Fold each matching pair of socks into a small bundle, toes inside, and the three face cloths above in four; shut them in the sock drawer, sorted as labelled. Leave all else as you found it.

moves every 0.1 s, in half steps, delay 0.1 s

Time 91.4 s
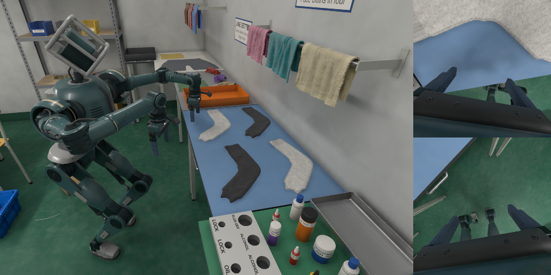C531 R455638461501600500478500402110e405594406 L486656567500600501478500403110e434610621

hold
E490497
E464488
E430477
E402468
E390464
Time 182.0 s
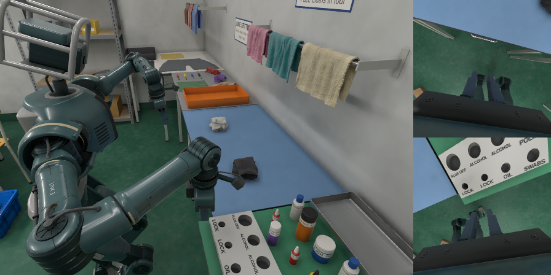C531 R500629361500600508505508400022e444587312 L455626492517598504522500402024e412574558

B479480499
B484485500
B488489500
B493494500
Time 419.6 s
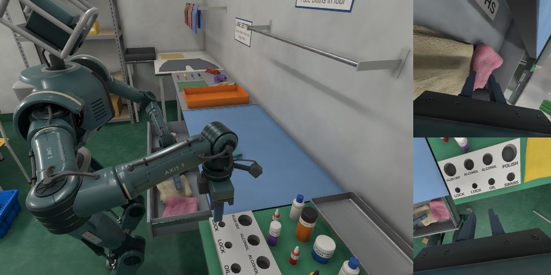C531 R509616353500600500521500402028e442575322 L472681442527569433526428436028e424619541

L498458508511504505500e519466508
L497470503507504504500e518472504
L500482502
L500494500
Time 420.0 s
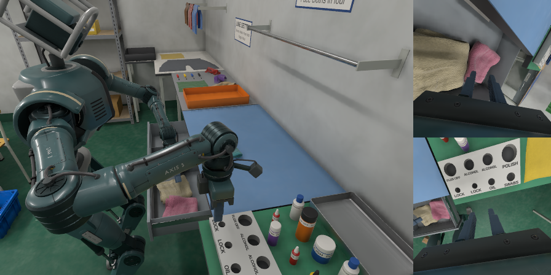C531 R509616353500600500521500402028e442574322 L472673444524574437526433430028e428612544

hold
hold
hold
L495502515
L489502530496502499500
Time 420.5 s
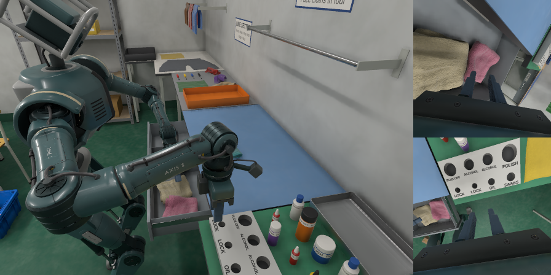C531 R509616353500600500521500402028e442575322 L472673444523574437526433430028e428611544

L484504552492504498500
L480504563490506498500
L478506573491506496500e461468555
L475506574491506496500
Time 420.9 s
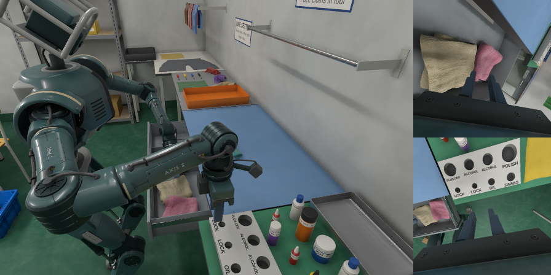C531 R509616353500600500521500402028e442575322 L469674454523571434524430433028e422609552

L475506576490508498500
L475506576490508498500
L474506578488508497500
L472506578489508495500
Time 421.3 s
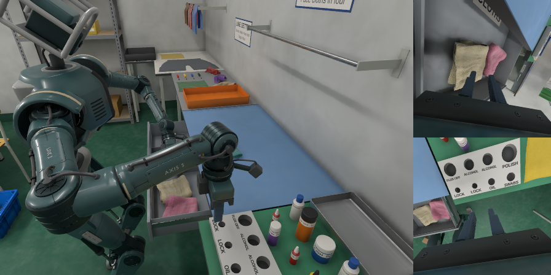C531 R509616353500600500521500402028e442575322 L464675469521566428519425437028e412604562

L475504574489508495500
L479504567491506496500
L482504553492506498500
L487504540494504499500
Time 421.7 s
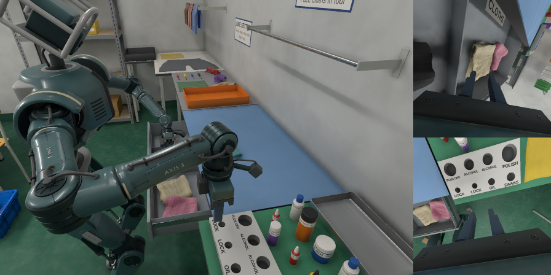C531 R509616353500600500521500402028e442575322 L459676485519560422514420442028e396606568

L493502523
hold
hold
hold
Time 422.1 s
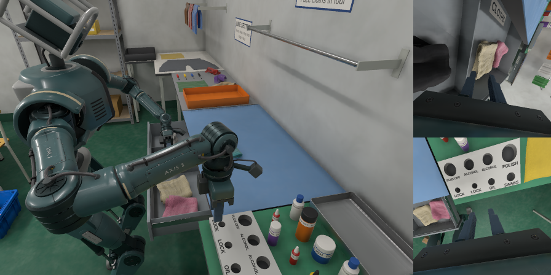C531 R509616353500600500521500402028e442575322 L457676491518557420513418444028e392606569

L502486498506500499540
L504470501512500501540
L508456502518500502540
L512450503522500503533e524448513
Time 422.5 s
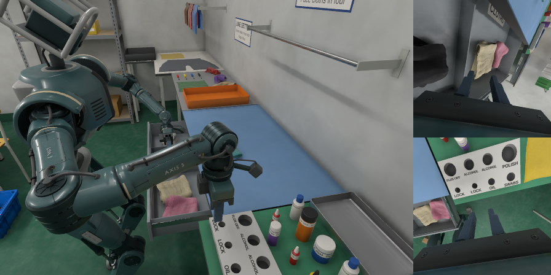C531 R509616353500600500521500402028e442575322 L457672491518562424513422439042e393604570

L520442504528500504500
L529440509532500505500
L535444510534500505500
L544450512536498504500
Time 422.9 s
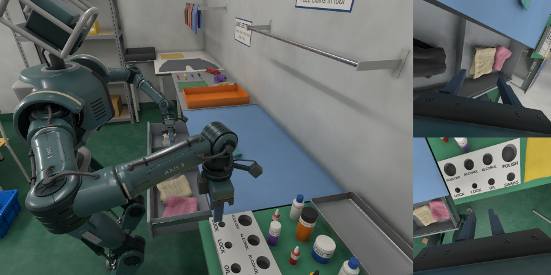C531 R509616353500600500521500402028e442575322 L463659492516579440515438423070e401591572

L558456515536498504500
L570460518536498504500
L582466520534498504500
L589470522534498504500e582470455
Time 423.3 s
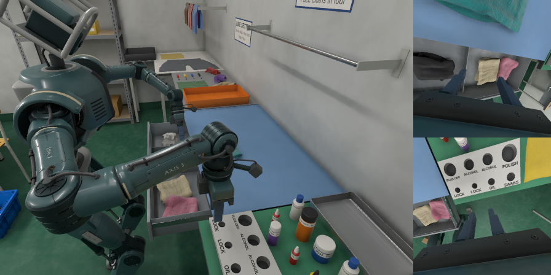C531 R509616353500600500521500402028e442575322 L475651495514590460517458411070e411586568

L591480523534498504500e579468450
L587488524532498503500
L585498523526498502500
L583504523522498501500
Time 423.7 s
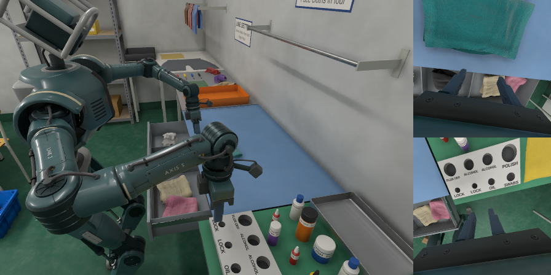C531 R509616353500600500521500402028e442575322 L494648500512598482519480404070e428581558

L579512522518498500500
L577516521516498500500
L567520519515498499500
L558520515513498499500
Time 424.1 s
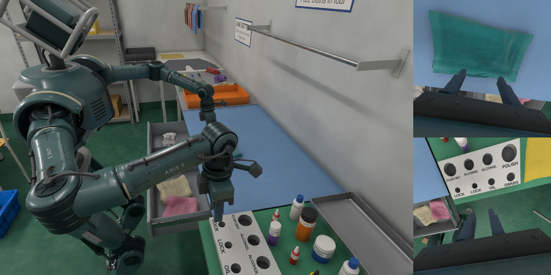C531 R509616353500600500521500402028e442575322 L510650505512599495521493402070e439581546

L546520512511498498500
L535516510508500500500e521502460
L519510506
L508504502502500498500
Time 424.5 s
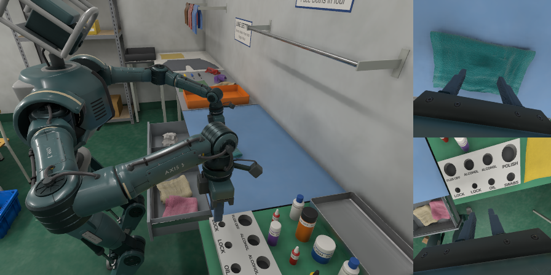C531 R509616353500600500521500402028e442574322 L519653507511599502521500402070e445583536

hold
L500500500
L500500500
L500510500
L500522500
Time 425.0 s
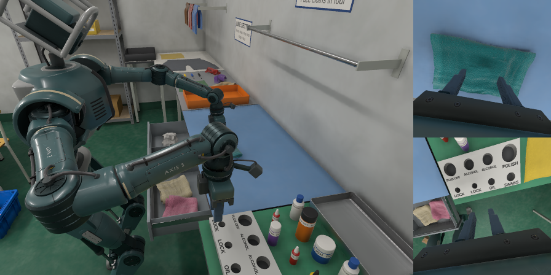C531 R509616353500600500521500402028e442574322 L519654507512599503521500402070e445583535

L500532502
L502534502
L500534500
L500528498
